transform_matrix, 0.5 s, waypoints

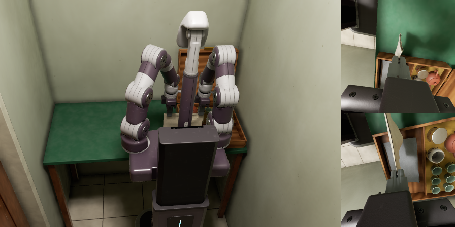R 314 -172 226, 1 1 -100, 100 0 1, 2. L 316 0 226, 1 0 -100, 100 0 1, 2. Base. Camera -945 212 1350, 74 -13 -66, -12 -99 6
right matrix: 0.000 1.000 0.006 0.314 1.000 0.000 0.011 -0.172 0.011 0.006 -1.000 0.226; gripper: 0.002
left matrix: -0.004 1.000 0.007 0.316 1.000 0.004 0.001 0.000 0.001 0.007 -1.000 0.226; gripper: 0.002
base: 0.000 0.000 0.000

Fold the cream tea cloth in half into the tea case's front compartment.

right matrix: 0.000 1.000 0.004 0.295 1.000 0.000 -0.001 -0.262 -0.001 0.004 -1.000 0.225; gripper: 0.000
left matrix: -0.004 1.000 0.004 0.297 1.000 0.004 -0.006 -0.091 -0.006 0.004 -1.000 0.225; gripper: 0.000
